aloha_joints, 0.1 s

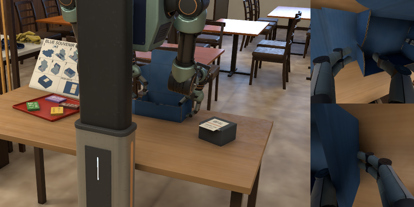R joints 9 -8 80 5 -85 89, 482 -125 18, 7 22 -97, 4 -97 -22, 3, tips 0 -25 143, 12 -4 144, -12 -5 143. L joints 12 -3 88 17 -101 93, 475 138 86, -3 -34 -94, 0 -94 34, 45, tips 0 32 145, 12 -30 146, -12 -30 146. Torso joints 840. Base. Camera -1281 -653 715, 88 35 -33, 38 -92 3
[0.208, -0.056, 1.535, 0.303, -1.763, 1.630, 0.36, 0.000, 0.032, 0.145, 0.012, -0.030, 0.146, -0.012, -0.030, 0.146, 0.163, -0.148, 1.390, 0.080, -1.481, 1.557, 0.03, 0.000, -0.025, 0.143, 0.012, -0.004, 0.144, -0.012, -0.005, 0.143, 0.840, 0.000, 0.000, 0.000]

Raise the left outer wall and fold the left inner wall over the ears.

[0.237, 0.000, 1.598, 0.385, -1.850, 1.667, 0.36, 0.000, 0.031, 0.145, 0.012, -0.031, 0.146, -0.012, -0.030, 0.146, 0.164, -0.147, 1.367, 0.075, -1.469, 1.557, 0.00, 0.000, 0.000, 0.133, 0.012, -0.020, 0.134, -0.012, -0.019, 0.135, 0.839, 0.000, 0.000, 0.000]
